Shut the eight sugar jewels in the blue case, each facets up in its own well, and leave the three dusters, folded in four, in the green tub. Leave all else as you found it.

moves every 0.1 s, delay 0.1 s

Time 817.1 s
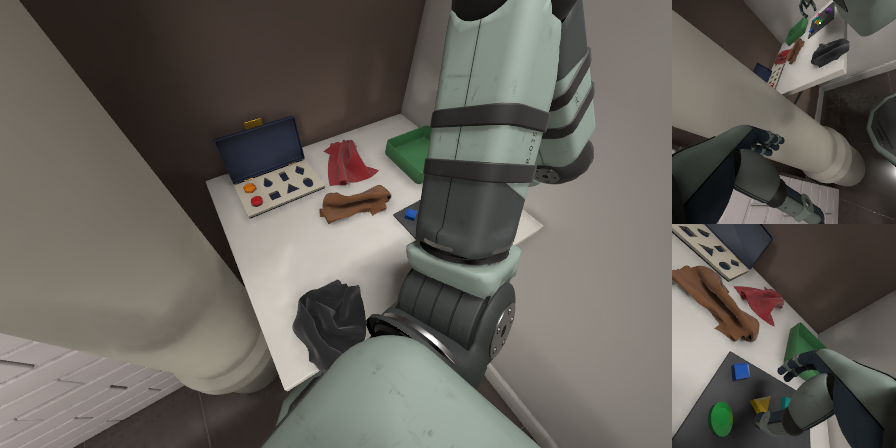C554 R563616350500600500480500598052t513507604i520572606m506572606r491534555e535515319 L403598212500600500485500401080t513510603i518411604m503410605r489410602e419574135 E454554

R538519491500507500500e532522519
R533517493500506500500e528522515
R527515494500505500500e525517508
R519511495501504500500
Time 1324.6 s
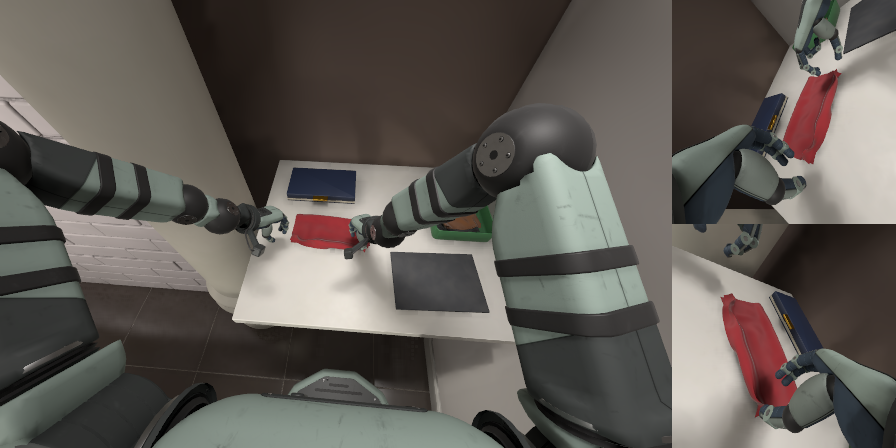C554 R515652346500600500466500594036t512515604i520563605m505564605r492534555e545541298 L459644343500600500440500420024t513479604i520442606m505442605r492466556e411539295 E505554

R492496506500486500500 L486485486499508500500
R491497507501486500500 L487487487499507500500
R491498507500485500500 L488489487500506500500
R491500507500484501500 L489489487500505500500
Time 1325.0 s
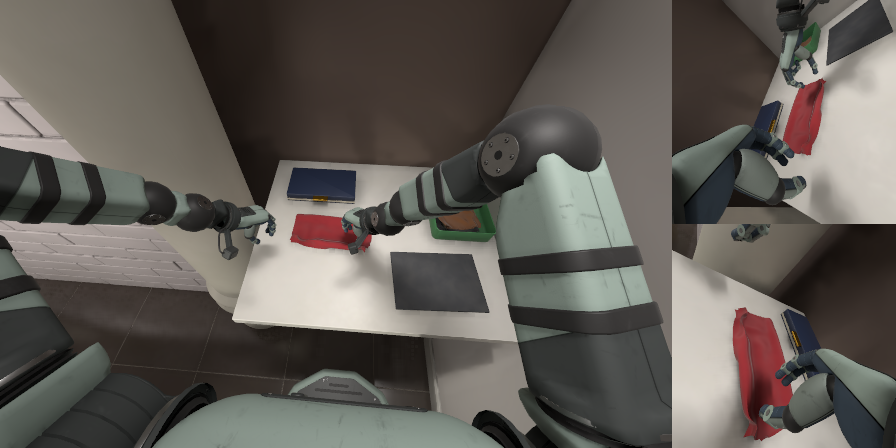C554 R511650350500600500447500585036t512515604i520563605m505564605r492534555e547542299 L452637338500600500431500428024t513479604i520442606m505442605r492466556e404534287 E505554

R491501508500484501500 L489490487500505500500
R491501508500484500500 L490491489500505500500
R491501508500484500500 L492492491500504500500
R490501509501484501500 L494494493500503501500
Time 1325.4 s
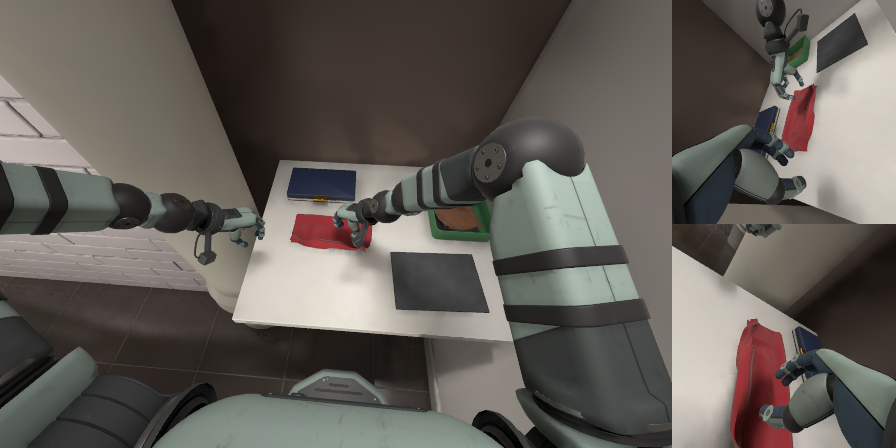C554 R507650354500600500428500569036t512515604i520563605m505564605r492534555e547546301 L447633333500600500425500433024t513479604i520442606m505442605r492466556e399532279 E505554

R490501508501484501500 L497496495500502501500
R491501508500484500500 L499497497
R491501508500484500500
R490501509500484500500
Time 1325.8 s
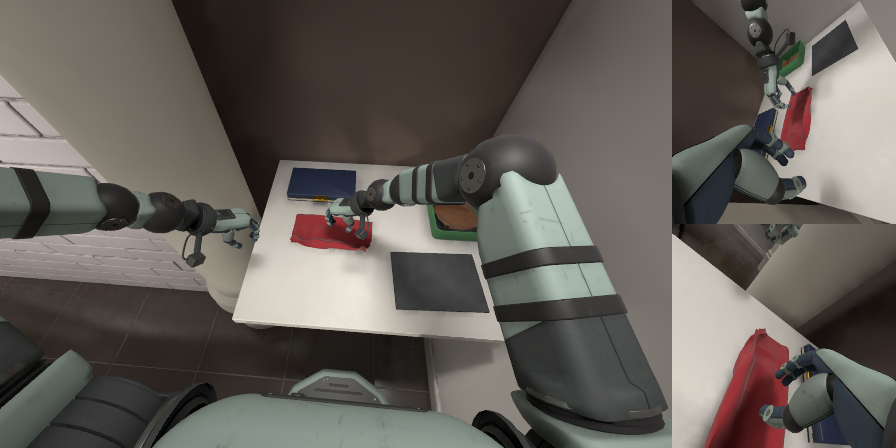C554 R502651358500600500413500549036t512515604i520563605m505564605r492534555e547553303 L445631331500600500423500436024t513479604i520442606m505442605r492466556e398531276 E505554

R491500508500485500500
R492500506500487500500
R494500505501489501500
R495500504501491501500
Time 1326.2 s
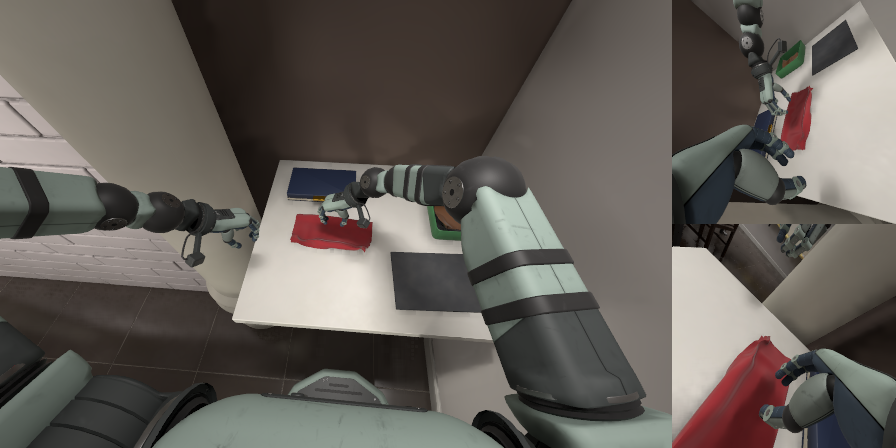C554 R498652361500600500404501528036t512515604i520563605m505564605r492534555e545562305 L445631331500600500423500436024t513479604i520442606m505442605r492466556e398531276 E505554

R497500502500494500500
hold
hold
hold
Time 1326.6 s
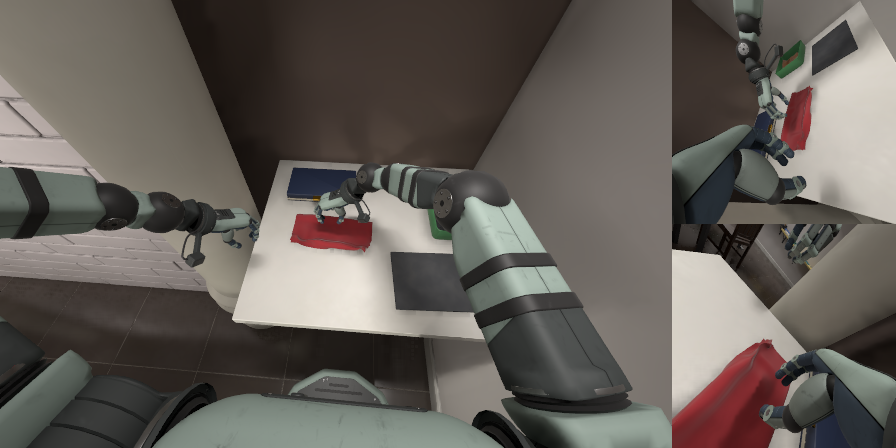C554 R496652363500600500402500518036t512515604i520563605m505564605r492534555e545568306 L445631331500600500423500436024t513479604i520442606m505442605r492466556e398531276 E505554

hold
hold
R502499499
hold
R501499499
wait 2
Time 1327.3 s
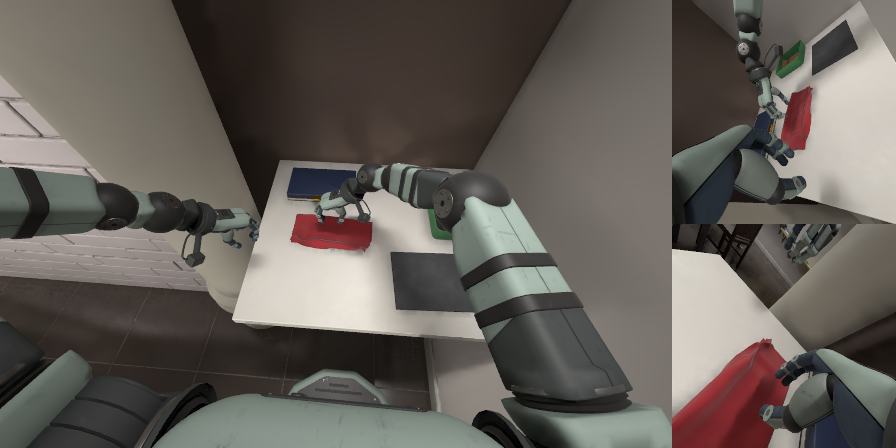C554 R496652363500600500402500519036t512515604i520563605m505564605r492534555e545568306 L445631331500600500423500436024t513479604i520442606m505442605r492466556e398531276 E505554

R501502498
R501505499500499500500
R501507499
R501508499500499500500
R501507499
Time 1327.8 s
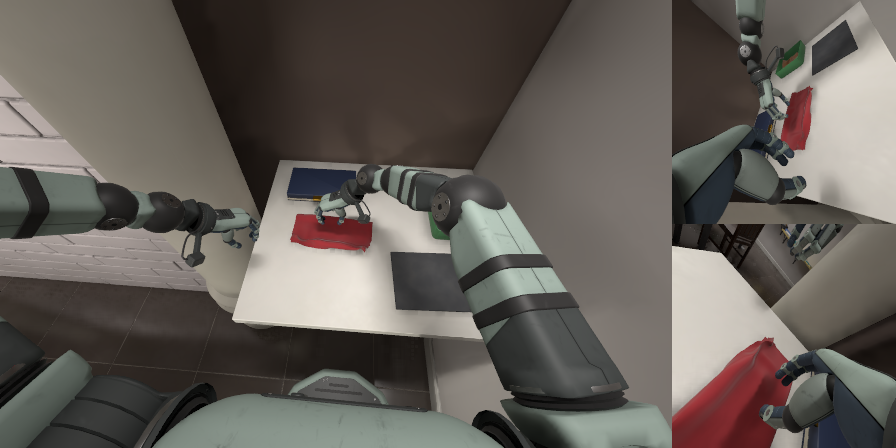C554 R496654363500600500402500518036t512515604i520563605m505564605r492534555e545570306 L445631331500600500423500436024t513479604i520442606m505442605r492466556e398531276 E505554

R501507498
R501507498500499500500
R501506499
R501506499501499500500
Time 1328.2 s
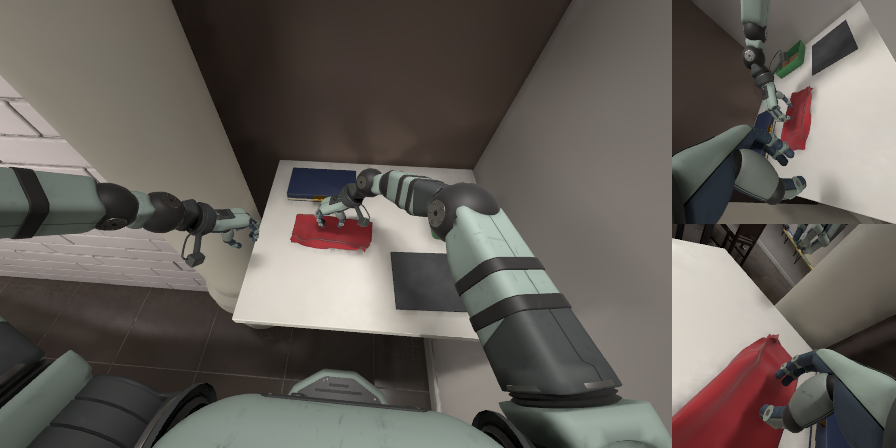C554 R496658363500600500401501516036t512515604i520563605m505564605r492534555e545574306 L445631331500600500423500436024t513479604i520442606m505442605r492466556e398531276 E505554

R501507499
R501507499500499500500
R501507498
R501507498
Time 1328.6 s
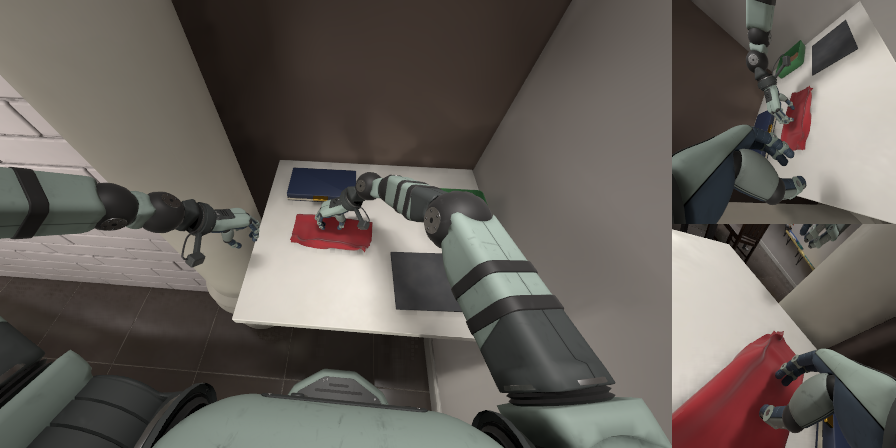C554 R496661364501600500401501515036t512515604i520563605m505564605r492534555e544579306 L445631331500600500423500436024t513479604i520442606m505442605r492466556e398531276 E505554

R502506499
R501503498
R501500498
hold
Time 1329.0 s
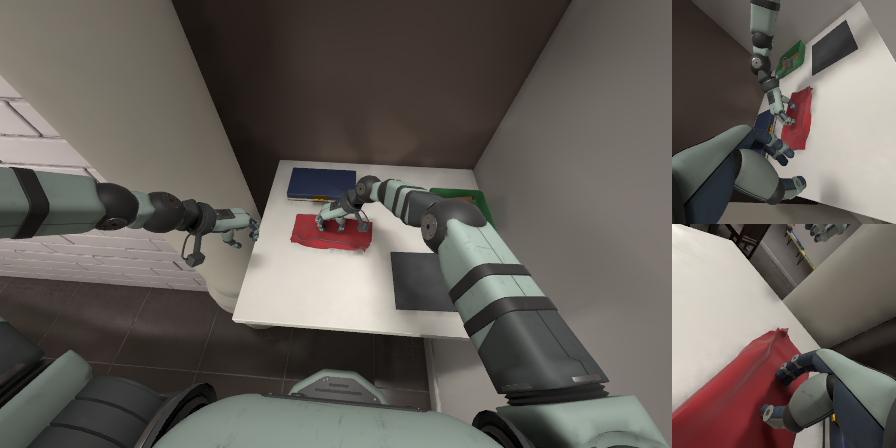C554 R496664364501600500401501515036t512515604i520563605m505564605r492534555e544582305 L445631331500600500423500436024t513479604i520442606m505442605r492466556e398531276 E505554

hold
R501500498
R501501498
R501502498
R501502498
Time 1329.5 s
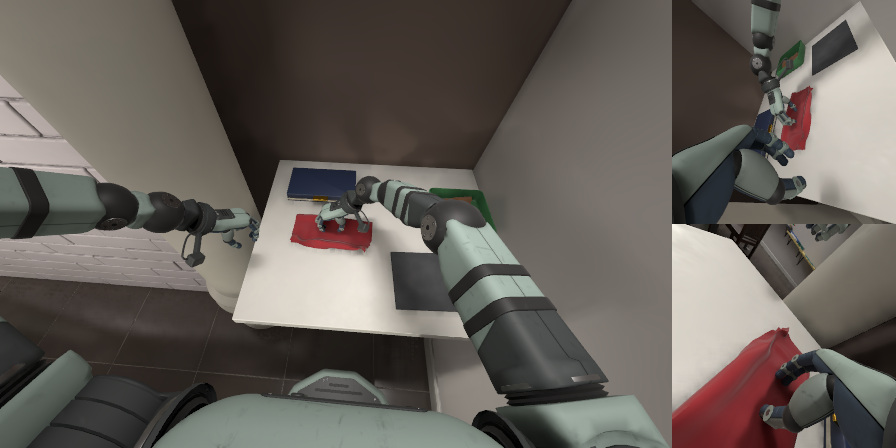C554 R496665364501600500401501515036t512515604i520563605m505564605r492534555e544582305 L445631331500600500423500436024t513479604i520442606m505442605r492466556e398531276 E505554

R501502498
R501502498
R501503498
Ri500501500
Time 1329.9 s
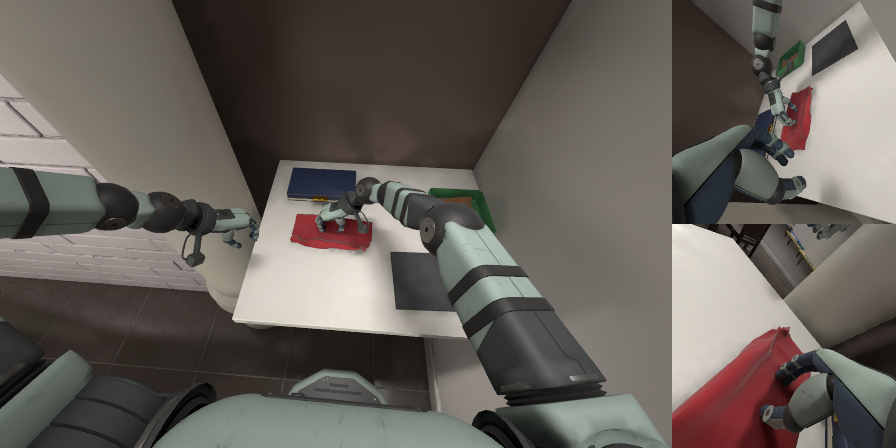C554 R496665364500600500401500515036t512515604i520563605m505564605r492534555e544584306 L445631331500600500423500436024t513479604i520442606m505442605r492466556e398531277 E505554

hold
hold
Rt500504500i500497500m500497500
Rt500505500i500495500m500495500
hold
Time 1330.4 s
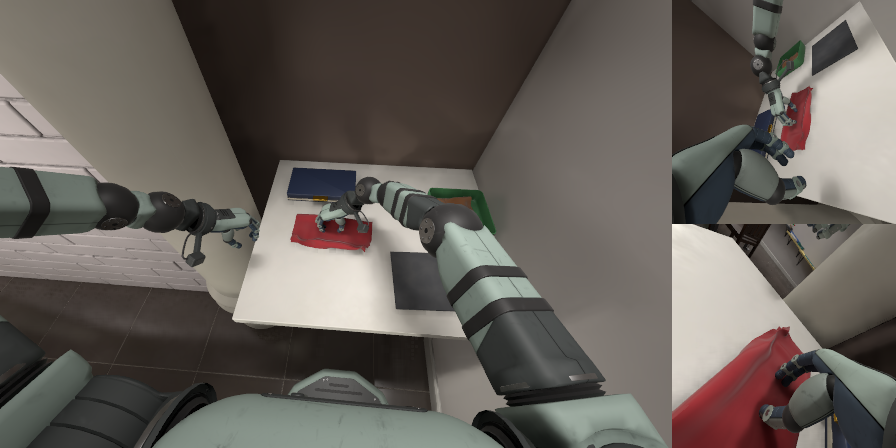C554 R496665364500600500401500515034t513516604i520562605m505562605r492534555e544584306 L445631331500600500423500436024t513479604i520442606m505442605r492466556e398531277 E505554

R502502497t500504500i500495500m500496500
Rt500504500i500495500m500496500
Ri500495500m500496500
Rt500504500i500495500m500496500
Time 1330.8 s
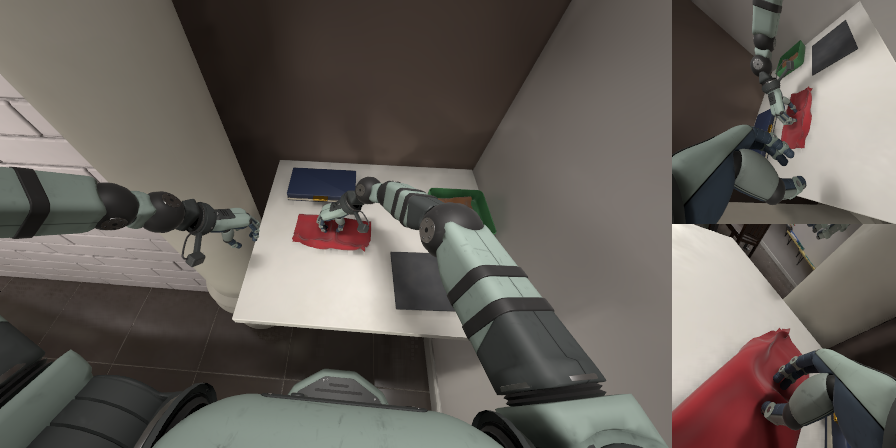C554 R496665364501600500401500515024t513519604i520556605m505557605r492534555e544584306 L445631331500600500423500436024t513479604i520442606m505442605r492466556e398531277 E505554

Rt500504500i500495500m500496500
Rt500504500i500495500m500496500
R501502498t500505500i500495500m500496500
Rt500505500i500495500m500496500
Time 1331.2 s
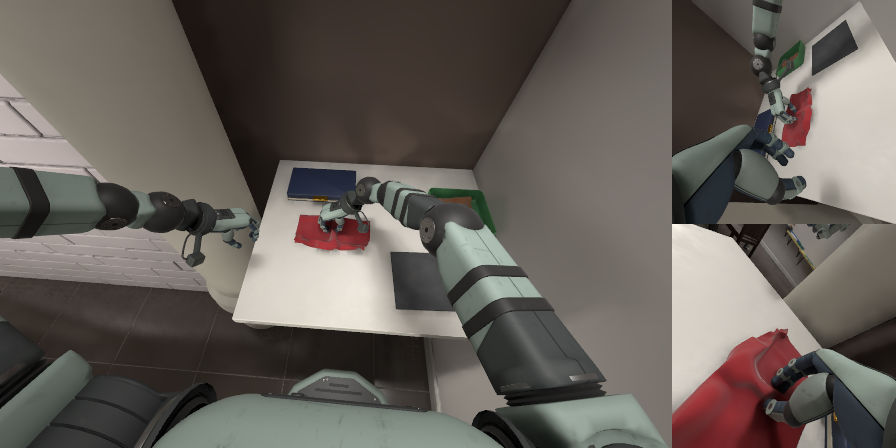C554 R496665364501600500401501515016t512523604i520550605m505552605r492534555e544584306 L445631331500600500423500436024t513479604i520442606m505442605r492466556e398531277 E505554

Rt500505500i500495500m500495500
Rt500505500i500494500m500495500
Rt500505500i500494499m500495500
Rt500506500i500494499m500495500
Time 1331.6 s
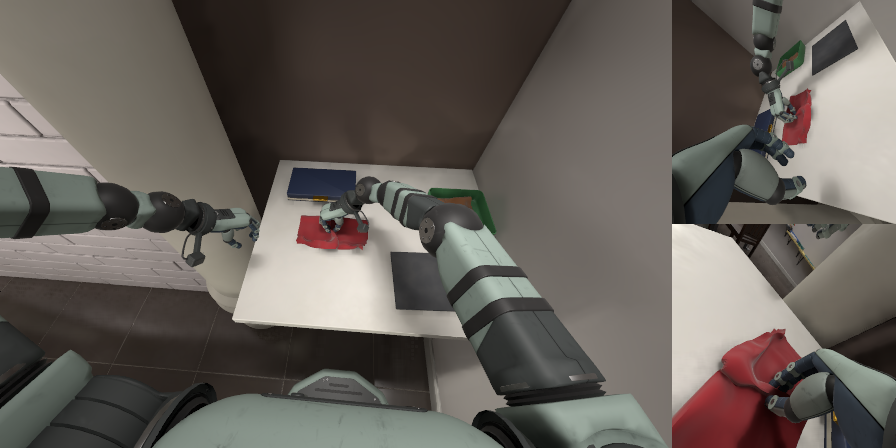C554 R496665364500600500401500515006t512527605i520544606m505546605r492534555e544584306 L445631331500600500423500436024t513479604i520442606m505442605r492466556e398531277 E505554

R502502497t500502499i499494498m500495500
Rm500494499
Rt501504499i499497499m500495499
R502502497t502518495i497495498m499495497r500500499
